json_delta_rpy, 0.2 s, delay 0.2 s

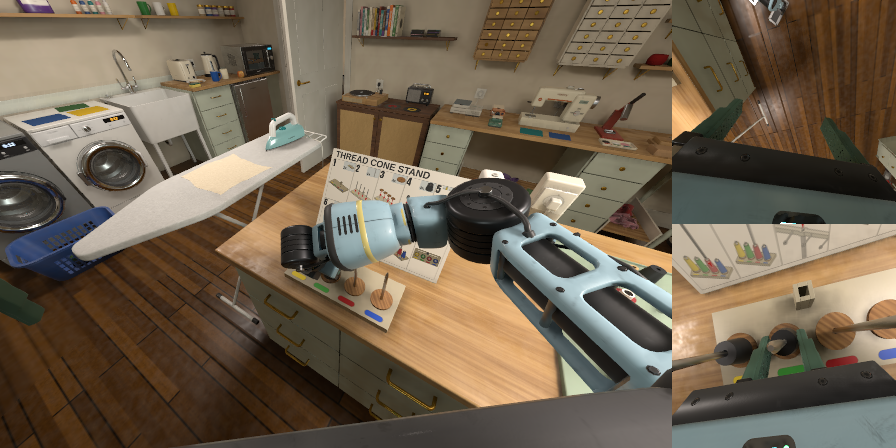R 525 -29 64, 40 -31 -86, -60 -80 1, 36. L 280 396 311, 0 0 -100, -43 90 0, 110. Base. Camera 146 -8 567, 74 -7 -67, -10 -100 0

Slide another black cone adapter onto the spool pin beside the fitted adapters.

{"right": {"grip": 0.49}}
